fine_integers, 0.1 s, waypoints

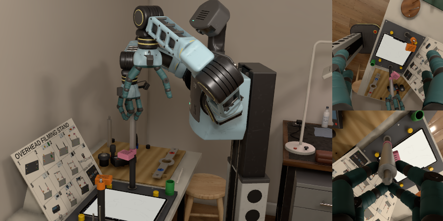R 354 -87 330, 0 0 -100, -54 84 0, 20, tips 17 -18 130, 19 18 130, -19 7 126, -19 -5 126. L 312 235 512, 0 0 -100, 100 0 0, 112, tips 19 66 131, 19 -66 131, -19 -66 131, -19 66 131. Base. Camera 400 1413 820, -12 -95 -29, -99 11 4
35407,-8664,33016,8875,-30103,-47,1963,1726,-1819,12987,1857,1764,13048,-1857,661,12648,-1857,-530,12626,31196,23476,51243,-22215,-22212,54,11170,1857,6610,13104,1857,-6607,13104,-1857,-6607,13104,-1857,6614,13101,0,0,0

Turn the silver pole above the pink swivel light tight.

35455,-8553,33472,8845,-30110,-27,2653,1726,-2219,12987,1857,2264,13048,-1857,1161,12648,-1857,-1030,12626,31175,23494,51251,-22314,-22120,41,11170,1857,6611,13104,1857,-6607,13105,-1857,-6607,13104,-1857,6614,13101,-11,57,3
